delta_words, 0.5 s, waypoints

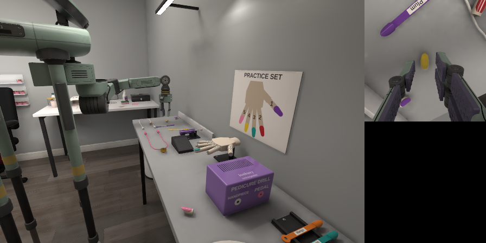R -118 328 1225, 0 100 0, -97 0 26, 30. Base. Camera 397, 0 30 95, 100 -1 0

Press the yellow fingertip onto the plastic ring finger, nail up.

R down 6 away 2 tipaway 0 B500500500
